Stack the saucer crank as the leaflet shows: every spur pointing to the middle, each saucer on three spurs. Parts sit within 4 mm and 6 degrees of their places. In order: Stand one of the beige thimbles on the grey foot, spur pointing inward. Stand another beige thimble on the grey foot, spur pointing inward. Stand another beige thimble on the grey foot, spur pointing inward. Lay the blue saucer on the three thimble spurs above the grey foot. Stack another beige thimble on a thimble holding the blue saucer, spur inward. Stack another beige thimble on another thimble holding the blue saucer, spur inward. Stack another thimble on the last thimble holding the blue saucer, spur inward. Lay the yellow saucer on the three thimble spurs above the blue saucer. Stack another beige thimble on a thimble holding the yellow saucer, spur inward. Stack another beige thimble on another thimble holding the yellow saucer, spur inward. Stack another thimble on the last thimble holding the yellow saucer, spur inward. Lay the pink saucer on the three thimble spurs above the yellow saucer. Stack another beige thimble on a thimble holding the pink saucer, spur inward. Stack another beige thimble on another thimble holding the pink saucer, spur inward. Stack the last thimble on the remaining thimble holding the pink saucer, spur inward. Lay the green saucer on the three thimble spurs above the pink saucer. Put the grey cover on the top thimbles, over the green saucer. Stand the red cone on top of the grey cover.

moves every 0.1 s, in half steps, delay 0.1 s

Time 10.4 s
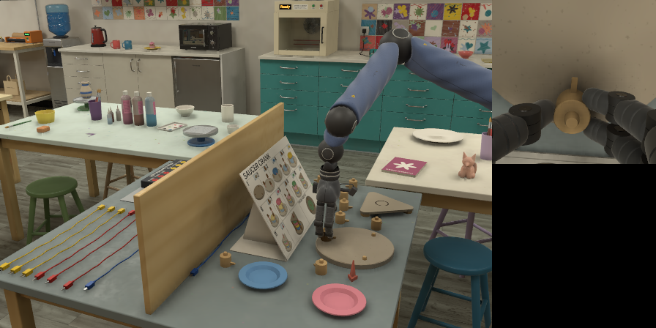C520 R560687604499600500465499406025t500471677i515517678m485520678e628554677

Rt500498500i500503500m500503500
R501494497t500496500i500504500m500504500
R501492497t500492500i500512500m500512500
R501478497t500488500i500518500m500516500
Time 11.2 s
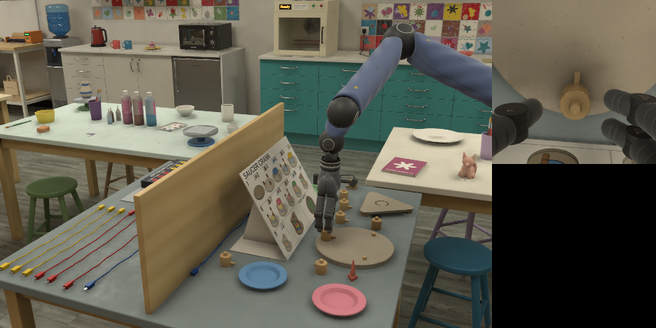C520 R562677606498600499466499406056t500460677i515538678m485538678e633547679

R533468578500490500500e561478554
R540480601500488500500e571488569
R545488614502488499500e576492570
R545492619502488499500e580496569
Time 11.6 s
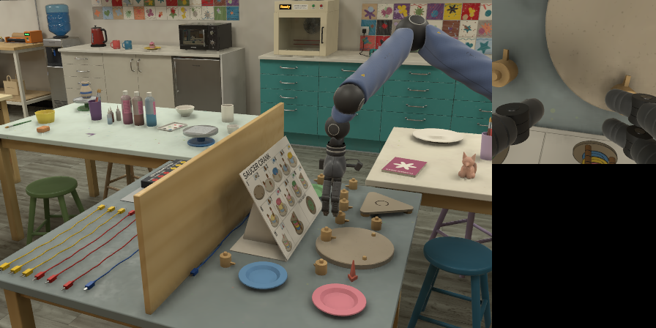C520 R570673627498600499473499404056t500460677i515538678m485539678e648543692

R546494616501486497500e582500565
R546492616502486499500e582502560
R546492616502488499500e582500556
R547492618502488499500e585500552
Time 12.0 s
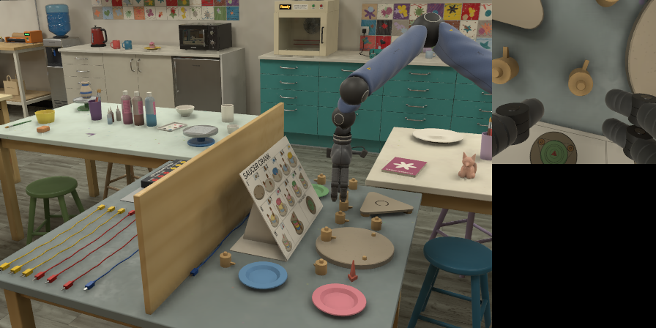C520 R580672653498600499483499401056t500460677i515538678m485539678e667543706

R546492616502486499500e581504545
R547494618502486499500e579506542
R546492616502488499500e578526549
R547492618504488498500e578542553
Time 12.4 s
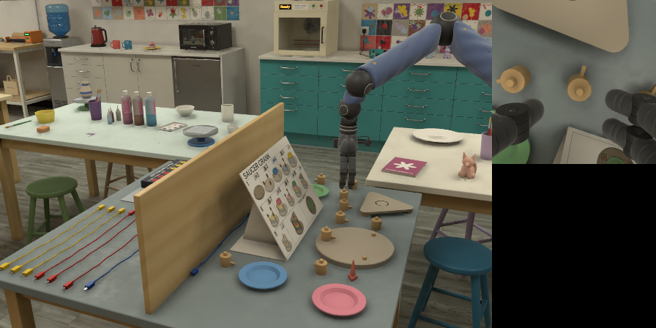C520 R590671679499600499493499400056t500460677i515538678m485539678e686544717

R547494618504488498500e574534542
R545494619502486499500e571520530
R542496613502486499500e565514524
R540504601502490499500e552516520
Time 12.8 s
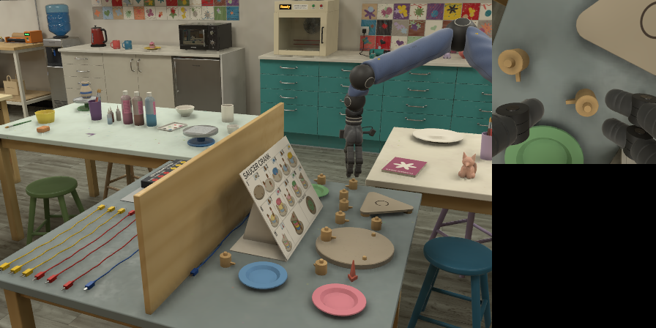C520 R600670705499600499503499400056t500460677i515538678m485539678e702550724

R534512584504492498500e538518516
R521520557504494498500e520518512
R513524529502496499500e505518509
R505514509
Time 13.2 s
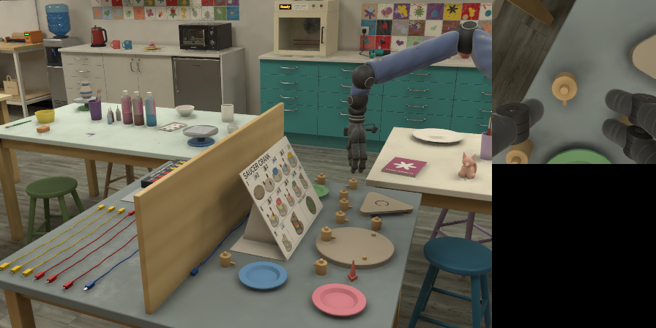C520 R605675719500600499508499400056t500460677i515538678m485539678e708553727

hold
R501498497
hold
R501500497t500505500i500496500m500495500
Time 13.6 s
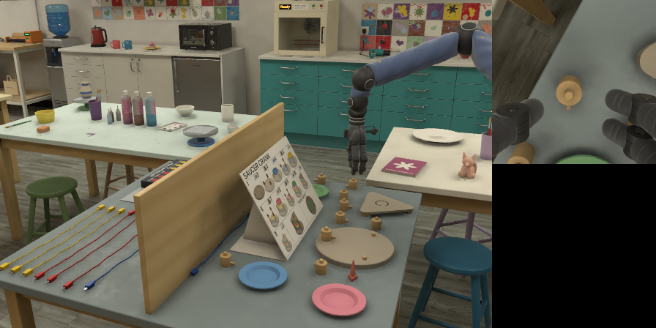C520 R606676719500600500508500400056t500460677i515538678m485539678e708553727

R500516500i500495500
R502534504t500505500i500495500m500494500e496538514
R503546505500498500500t500505500i500495500m500494500e497556520
R502548504t500505500i500495500m500494500e495550516
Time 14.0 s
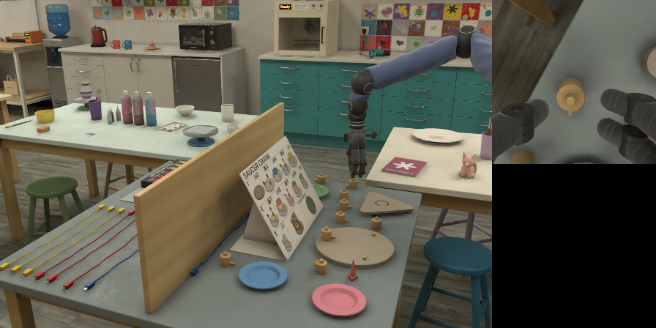C520 R606683720500600500509500400044t500466677i515533678m485532678e708560729

R499540498t500505500i500495500m500494500
R500530496t500505500i500495500m500494500
R501520497t500505500i500495500m500494500
R502514499t500501500i500495500m500494500
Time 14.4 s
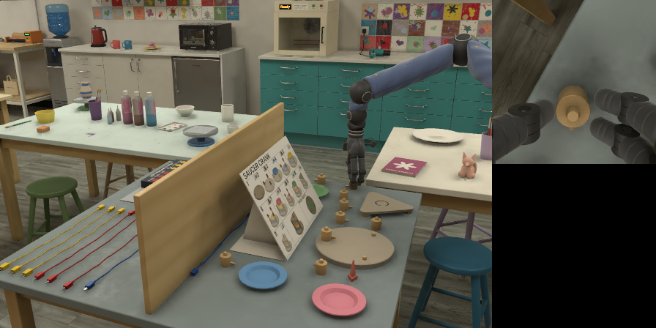C520 R606690720500600500509500400031t500472677i515527678m485525678e706564731

R501508497t500499500i500495500m500494500
R501502497i500495500m500500499
Ri500495500
Rt500501500i500501500m500499500
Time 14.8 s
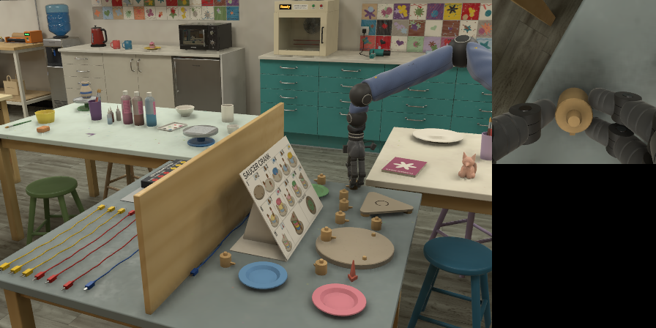C520 R606692720500600500509500400028t500471677i515522678m485522678e706565731

Rt500506498i500498499m500495499
R499498498t500508498i500496499m500493499
Rt500506498i500496499
Rt500506498i500495498
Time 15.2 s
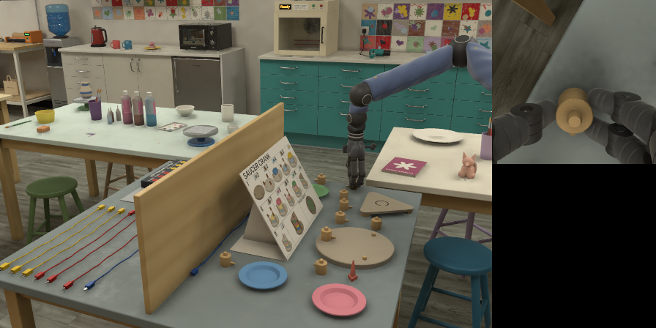C520 R606692720500600500509500400025t500473676i515522678m485520678e706565731

Rt500508498i500494498m500494498
hold
R501494497i500494498m500493498
R502476495t500508497
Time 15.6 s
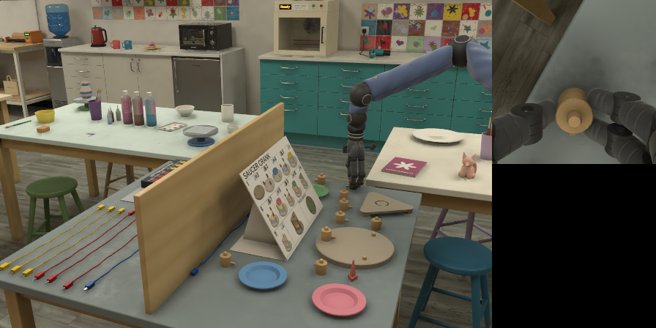C520 R606692720500600500509500400024t500474676i515521678m485520678e706565731

R501458488t500509497i500493498
R500446466500496500500
R498446440500492500500t500509497m500492497e492470489
R492448409502488499500t500510497i500492497m500491497e478466484
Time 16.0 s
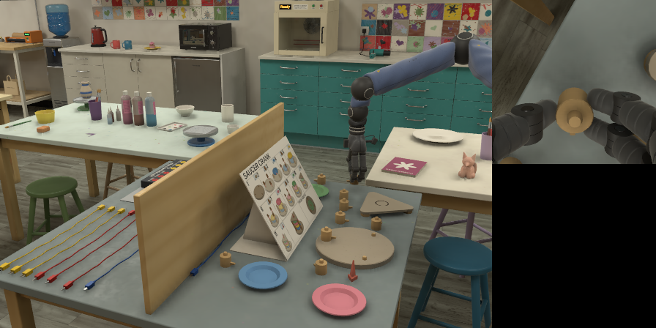C520 R605682714500600500512500401024t500474676i515521678m485520678e707560729

R491456385502486499500t500511497i500491497e467470481
R490466371500484500500e459474479
R491472369499484498500e452476478
R491476369499484498500e445478477
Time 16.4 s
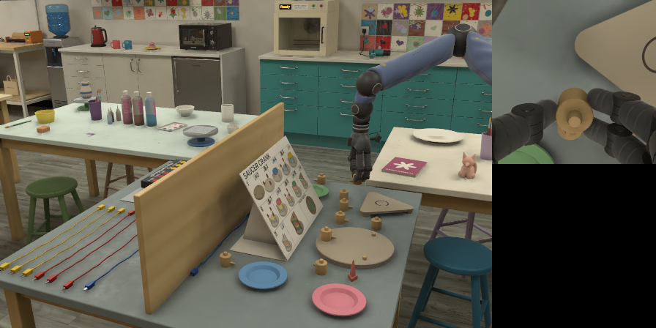C520 R603675688500600501523501403024t500474676i515521677m485519678e698553724

R489480370497482499500e440480473
R489486370497482499500e436480469
R490488367497482499500e429482465
R490492367497482499500e425486461
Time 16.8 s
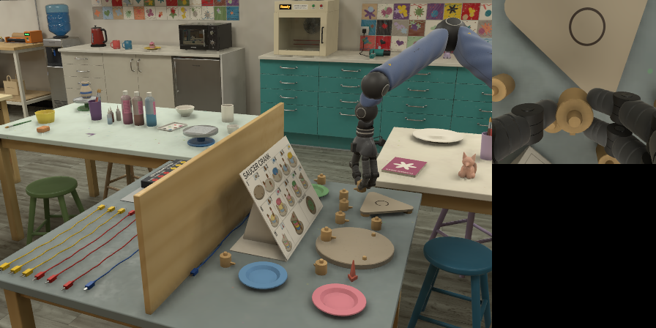C520 R600672660500600501535501406024t500474676i515521677m485519678e684547717

R490494367498482501500e420488457
R490496367498482501500e417490451
R490496367497482499500e416488445
R489496370499482498500
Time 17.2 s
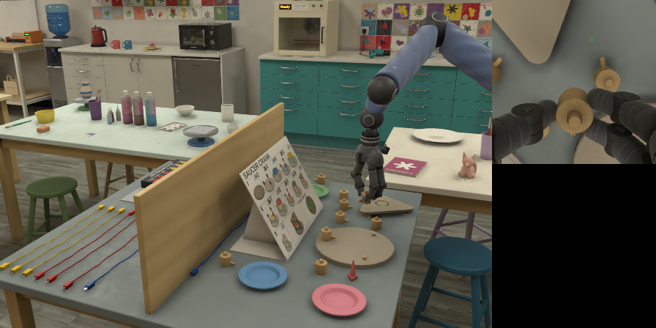C520 R598671636500600501546501411024t500474676i515521677m485519678e670544709

R489494374500482500500
R492500396498482501500
R494508421497486499500e450506461
R497520452497492499500e465512478
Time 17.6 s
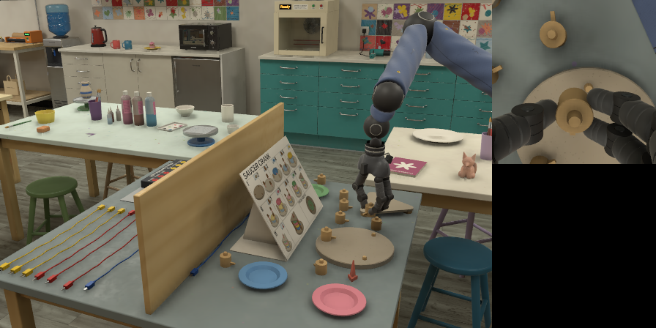C520 R596672610500600501558501419024t500474676i515521677m485519678e649542692

R500526475498496501500
R502518490
R500506496
hold
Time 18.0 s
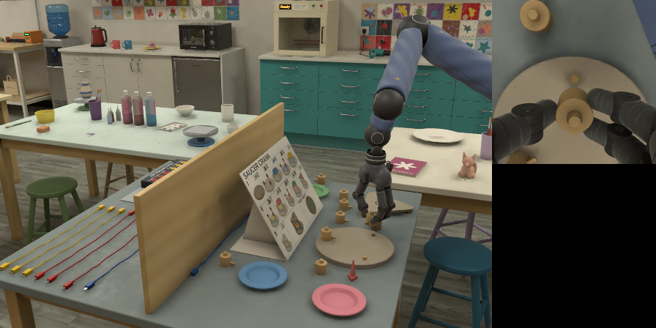C520 R596676607500600500560500420024t500474676i515521677m485519678e646544691

hold
R510514506500498500500
R520530512
R517536511500498500500
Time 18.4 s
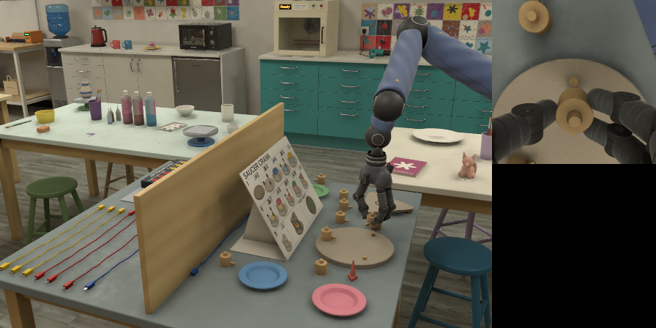C520 R598679608500600500560500420024t500474676i515521677m485519678e646546693

R510530506
R504526500
R501520497
R501514497
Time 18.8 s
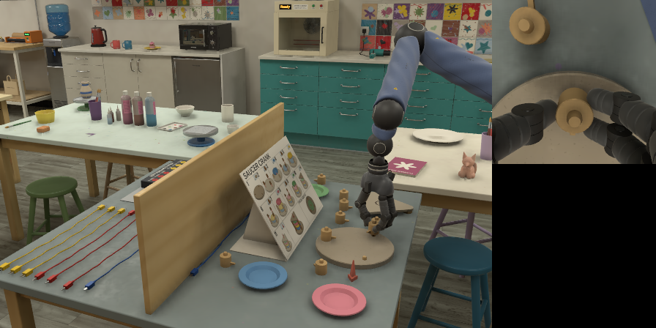C520 R599686609500600500561500421024t500474676i515521677m485519678e645551694

R502512499e496508502
hold
R501500497
hold
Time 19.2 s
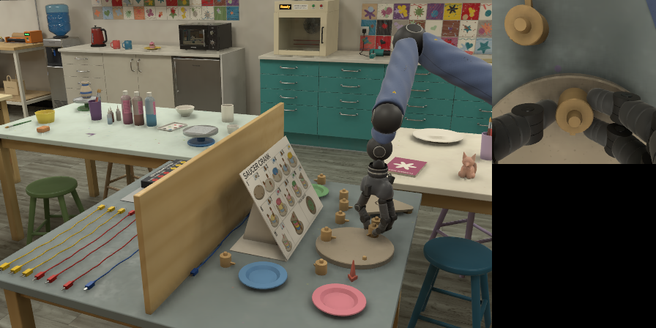C520 R599687609500600500561500421024t500474676i515521677m485519678e644551694

hold
R501498497t500508498i500494499m500493498
R501496497t500503499i500498499m500498499
Rt500499500i500501500m500501500
R501494497t500498500i500502500m500502500
Rt500497500i500503500m500503500
R501492497t500496500i500504500m500504500
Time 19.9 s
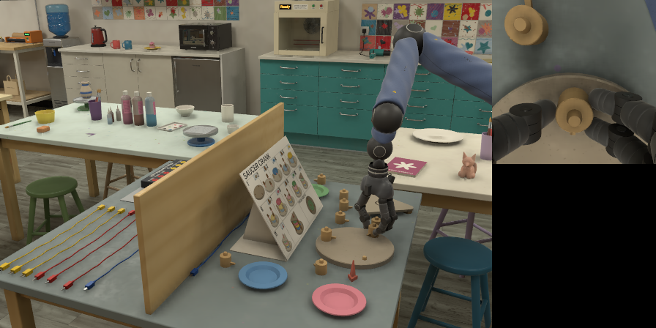C520 R599687609500600500561500421029t500471677i515523678m485522678e644551694

R501478497t500488500i500513500m500515500
R500462500t500490500i500514500m500515500
R498452508500496500500m500512500
R497450524500492500500
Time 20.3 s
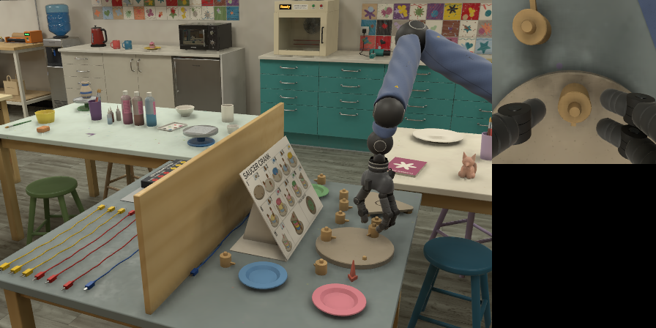C520 R599680610500600500562500421054t500461677i515537678m485536678e648547694

R489460556500484500500e554474528
R483472586500476500500
R479484609501470497500
R476492621502468499500
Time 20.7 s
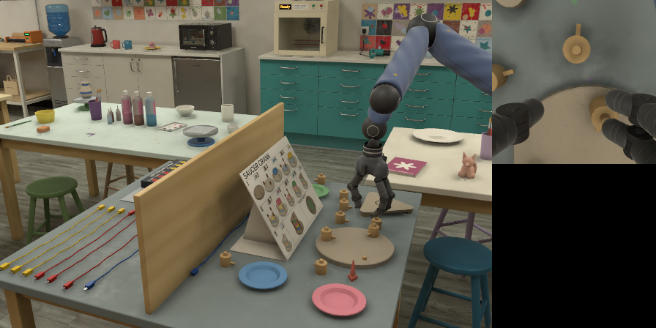C520 R596674627500600500574500432056t500460677i515538678m485538678e660544702

R474496625500466500500e565506545
R476496624500466500500e558504537
R474496625503464501500e551506532
R474498625503464501500e541508526
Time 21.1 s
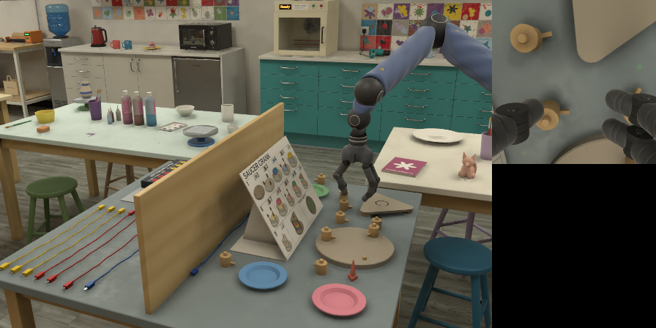C520 R590674655500600499589499454056t500460677i515538678m485538678e673545711

R475496627503466501500e539506522
R475496627503466501500e533506519
R474494625503466501500e528528528
R472492626503464501500e522536529
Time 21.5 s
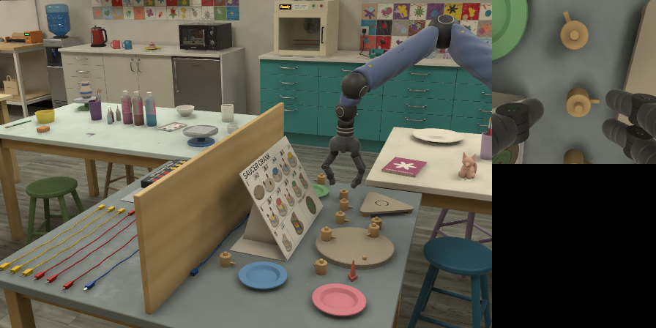C520 R586674679501600499597499475056t500460677i515538678m485538678e680545714

R475492627503464501500e514522518
R474490625503466501500e505506504
R473486623503466501500e495500498
R473486623503466501500e490516503
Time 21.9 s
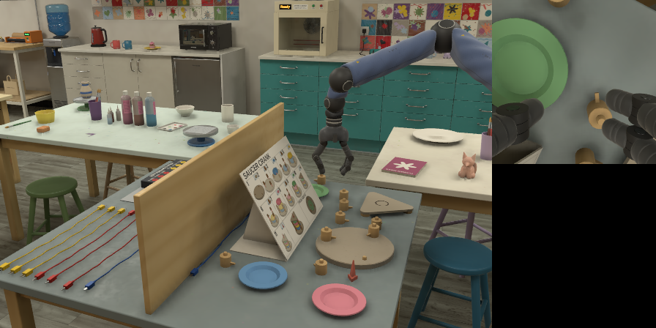C520 R580672711501600499600499504056t500460677i515538678m485538678e683549718

R476494612503468501500e487534509
R480508594503474501500
R487518564503482501500
R489520531503490501500
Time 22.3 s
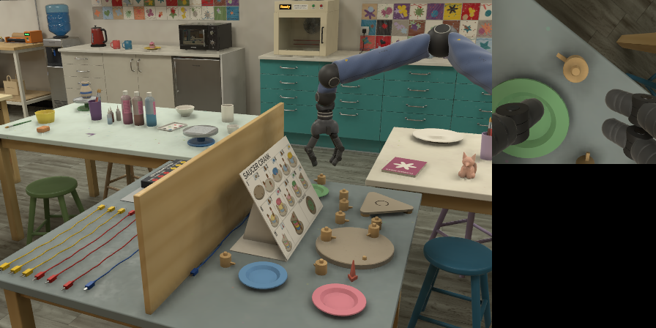C520 R576674732501600499597500523056t500460677i515538678m485538678e680554719

R496514509
hold
hold
R501496497501500502500
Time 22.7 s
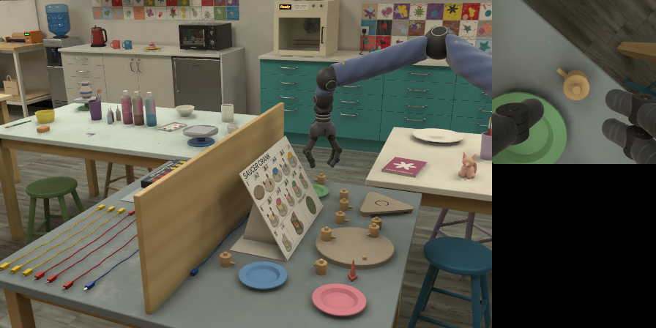C520 R575676733501600500597499525056t500460677i515538678m485538678e679556719

hold
R501500497t500505500i500496500m500496500
R502516504i500495500m500495500
R501536511500502500500t500505500m500495500e493540513
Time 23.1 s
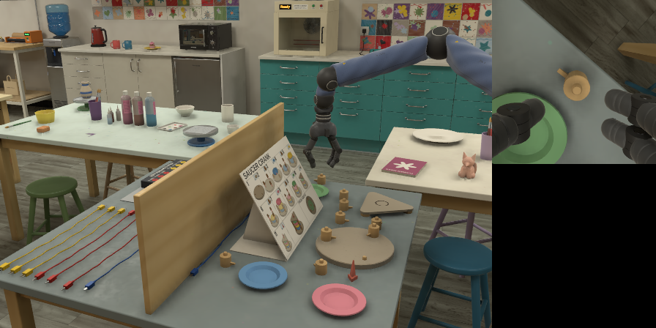C520 R575677734500600500597500525050t500463677i515536678m485536678e679557719

R502546512t500506500i500495500m500495500e494556519
R502548508t500506500i500495500m500495500e492552515
R501538502t500506500i500495500m500495500
R500528496t500506500i500495500m500495500
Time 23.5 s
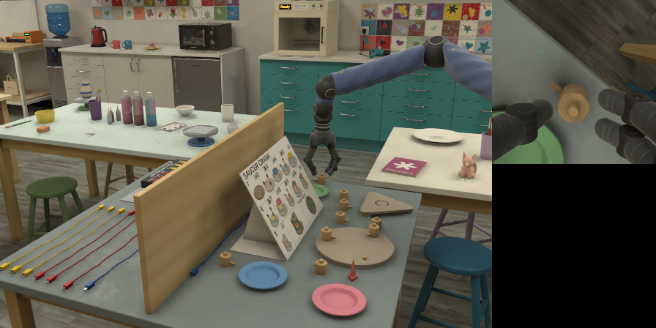C520 R575688736500600500597500524037t500470677i515530678m485530678e679565722

R502520495t500506500i500496500m500495500
R501514497t500501500i500496500m500495500
R502506499i500496500m500495500
R501502497i500496500m500501500
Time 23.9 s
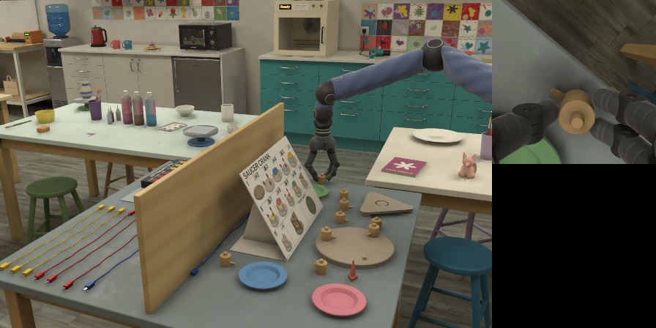C520 R576692736500600500597500524029t500473677i515525678m485525678e678568723

R501500497i500496500m500501500
Ri500496500
Ri500496500
Ri500495500
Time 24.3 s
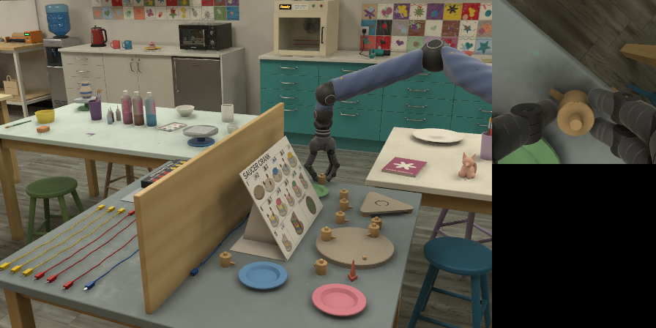C520 R576692736500600500597500524028t500473677i515521678m485526678e678568723

Rt500504498i500499499m500497499
Rt500507498i500498499m500495499
Rm500496499
Ri500496499
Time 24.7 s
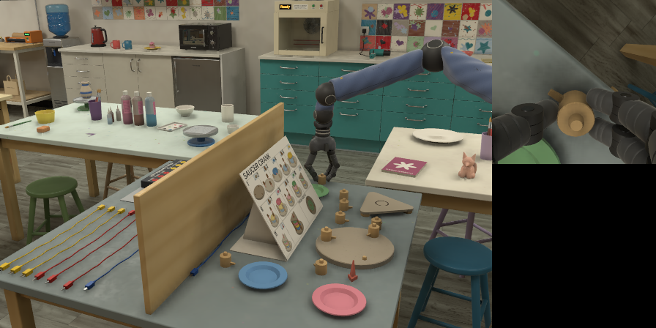C520 R576692736500600500597500524025t500475676i515521678m485524678e678568723

R501492497t500507498i500495498m500495498
R500476496i500494498m500494498
R501456488500502500500t500507498
R503444462500508500500
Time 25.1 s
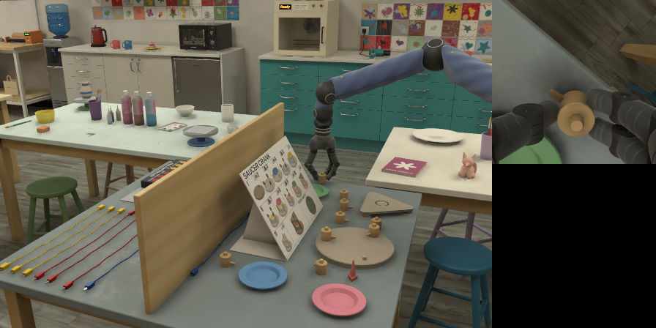C520 R576688735500600500597500524024t500475676i515520678m485524678e679566723

R504444435500512500500t500508498i500494498
R505452404500516500500t500509497i500493498m500493498
R505456382500522500500t500510497i500492498m500492498e498480492
R507466369499524498500t500511496i500491497e487484489
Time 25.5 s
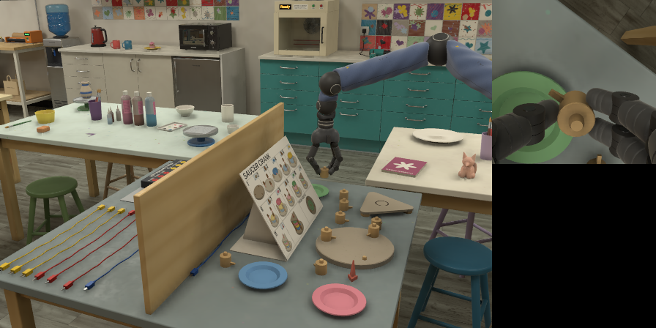C520 R576678716499600500599501511024t500476676i515520678m485524678e682560722

R506472367499524498500m500491497e480490488
R506478367499524498500e475494486
R507482365497526499500e472496486
R506486363497526499500e465486478
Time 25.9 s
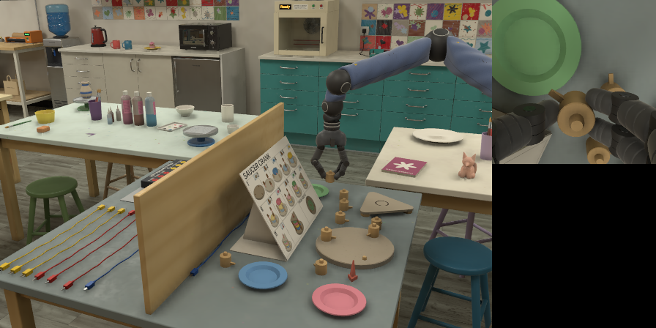C520 R577673688500600500600500493023t500476676i515520678m485524677e678557719

R506486363497524499500e459466465
R507490365496524497500e453472464
R507494365496524497500e449492468
R505498366497526499500e445504468
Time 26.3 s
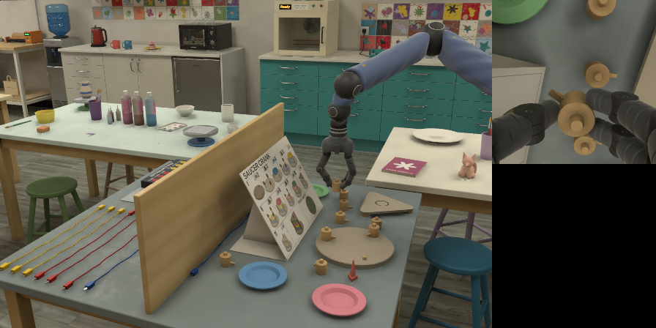C520 R578671660500600500597500475023t500476676i515520678m485524677e668551711

R504498364497526499500e440504464
R506496363497524499500
R507496365499524498500
R507498365499524498500
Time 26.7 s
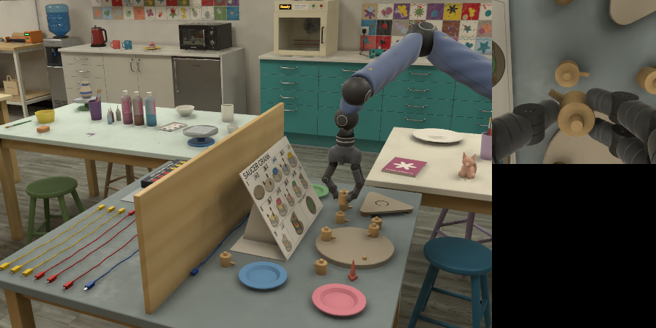C520 R579671631500600499590499457023t500476676i515520678m485524677e654551702

R505496366497524499500e433504447
R505496366497524499500e431502439
R505496366497524499500e428506434
R507498365497526499500e428510429
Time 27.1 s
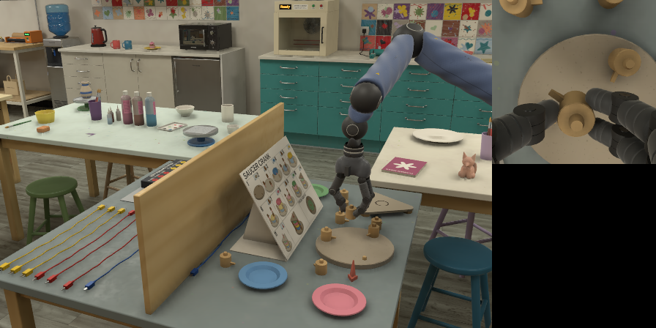C520 R580671606501600499582499443023t500476676i515520678m485524677e642551692

R506498367499526498500e431510426
R505504377500522500500e435518428
R504514393498518501500e443522435
R504522427497514499500e459526456
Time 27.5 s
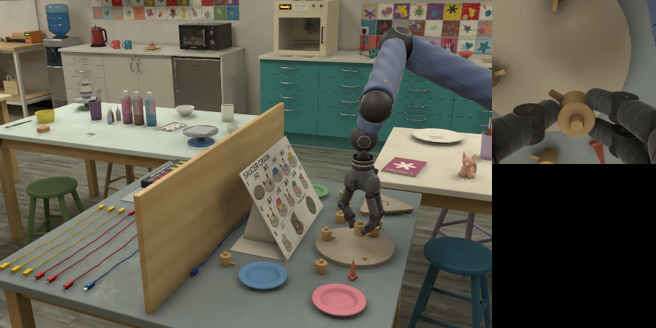C520 R581672576501600498570498429023t500476676i515520678m485524677e624553671

R504524457497508499500e473524476
R501516481t500508498i500493498m500493498
R501504493t500507498i500494498
Rm500494498
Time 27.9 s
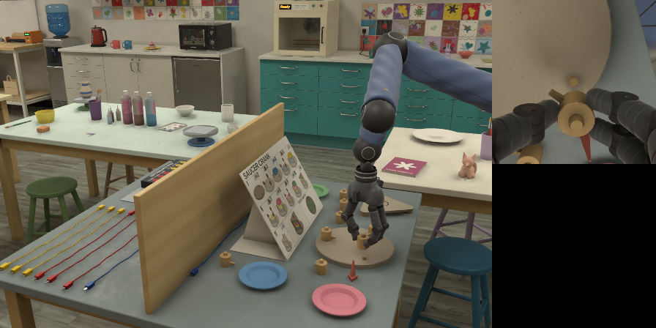C520 R581676571501600497567497426024t500475676i515520678m485524677e620556667

hold
R502502499
R508516507503500501500
R516530512505500502500
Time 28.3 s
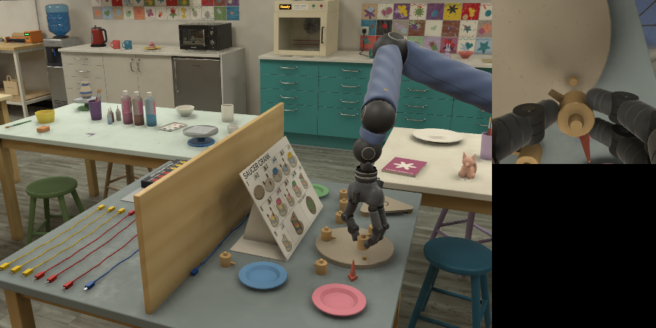C520 R582678571501600498567498426024t500475676i515520678m485524677e620557668

R515536510
R510532506503500501500
R505524502
R501520497
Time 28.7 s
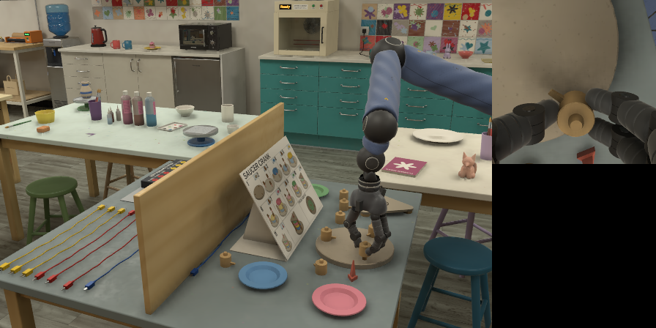C520 R584685573500600500568500426024t500475676i515520678m485524677e619561668

R501516497
R501512497
hold
hold
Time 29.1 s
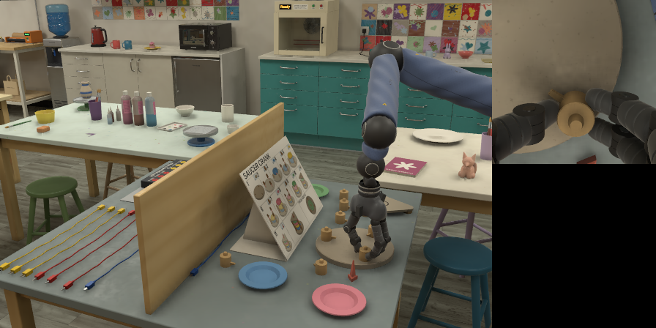C520 R584688573500600500568500426024t500475676i515520677m485523677e618563668

Rt500509497m500493498
Rt500507498m500494499
Rt500506498i500496498m500496499
Rt500502500i500499500m500498500
Rt500499500i500501500m500501500
R501496497t500498500i500502500m500502500
Rt500497500i500503500m500503500
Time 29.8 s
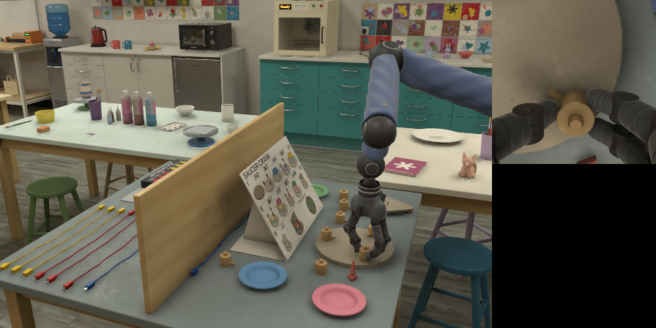C520 R584688573500600500567500426026t500474677i515521678m485525678e618563668

R499496498t500496500i500504500m500504500
R499492498t500489500i500514500m500512500
R502480499t500482499i500522500m500520500
R502464499t500476499i500527500m500525500
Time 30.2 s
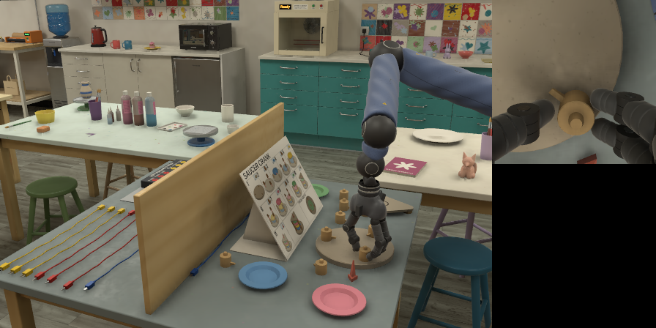C520 R584686573500600500568500426044t500465677i515530678m485533678e618562668

R501448497t500474500i500528500m500527500e516462500
R502442495500498500500t500473500i500528500m500527500e522438490
R502460492500494500500t500475500i500525500m500524500e517442482
R502482490502492499500t500474500i500521501m500526500e508460480
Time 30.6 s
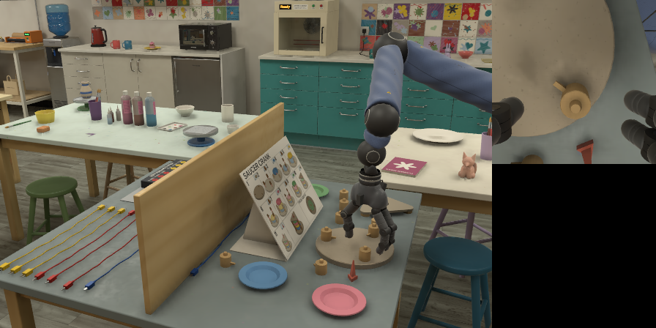C520 R584676573500600500568500427111t500432677i515565679m485566678e622550666

R500498491500494500500t500481500i500516501m500515501e501484486
Rt500491501i500511500m500511500e502496499
R502498499t500495500i500509499
Rt500497499i500505499m500503499
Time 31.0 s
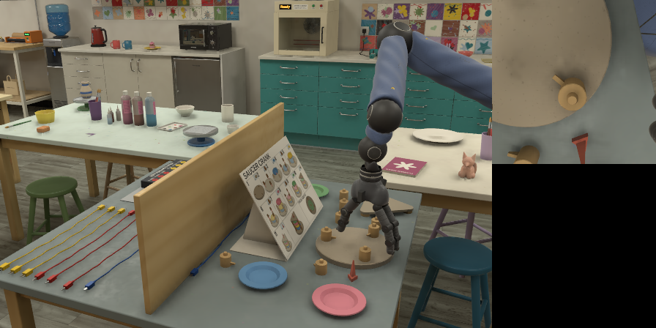C520 R584675572500600500571500429152t500410677i515587679m485589679e623548665

Rt500499499
R500494496
R501486497e498492501
R501476497e498480501
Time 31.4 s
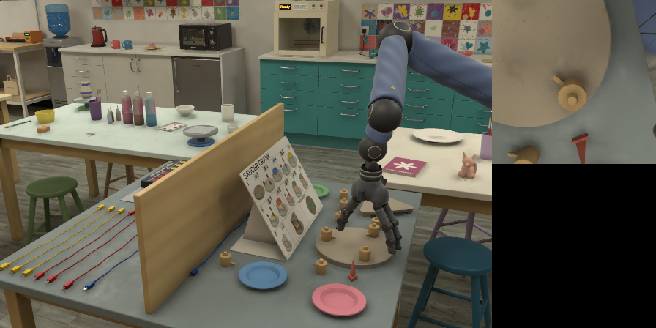C520 R584675572500600500571500429152t500409677i515590678m485590678e623547665

R501466497t500499500e498472501
R501460497e498466501
R501450497e501458502
R501444497e504454503
